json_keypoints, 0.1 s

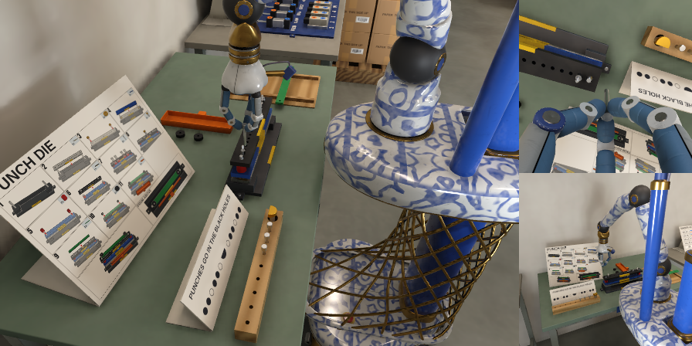R 405 160 1042, 1 1 -100, 21 98 1, 6, tips 0 -9 147, 10 6 146, -11 7 146. Base. Camera 233 854 1530, 15 -73 -66, -98 -20 0
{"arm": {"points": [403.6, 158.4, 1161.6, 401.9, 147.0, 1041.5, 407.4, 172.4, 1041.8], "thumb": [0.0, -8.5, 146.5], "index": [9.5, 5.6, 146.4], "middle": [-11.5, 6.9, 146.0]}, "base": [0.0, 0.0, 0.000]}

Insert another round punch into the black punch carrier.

{"arm": {"points": [417.4, 119.8, 1158.6, 417.3, 110.0, 1038.6, 418.7, 130.0, 1038.6], "thumb": [0.0, 3.4, 139.9], "index": [-5.5, -3.4, 136.5], "middle": [3.4, -2.1, 136.6]}, "base": [0.0, 0.2, 0.000]}
